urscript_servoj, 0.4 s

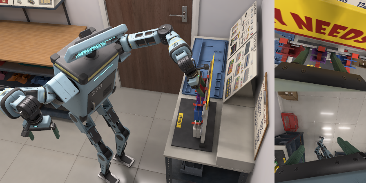R joints 60 128 -20 114 127 -103 62, 220 -508 434, 0 -1 -100, -82 -57 1, 110. L joints 126 32 -102 79 78 -79 69, 657 239 307, 47 18 -87, 35 -94 0, 70. Torso joints 472. Base. Camera 1097 -832 1448, -47 54 -70, 81 58 -10
servoj([1.0557, 2.2393, -0.3495, 1.9853, 2.2177, -1.7979, 1.0845]) # right
rq_move(0) # right
servoj([2.1924, 0.5522, -1.7873, 1.3770, 1.3576, -1.3739, 1.1973]) # left
rq_move(92) # left
set_torso([0.472])
set_base([0.000, 0.000, 0.0000])

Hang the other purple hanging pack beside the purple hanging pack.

servoj([2.1965, 0.5612, -1.7855, 1.4090, 1.3529, -1.3815, 1.2182]) # left
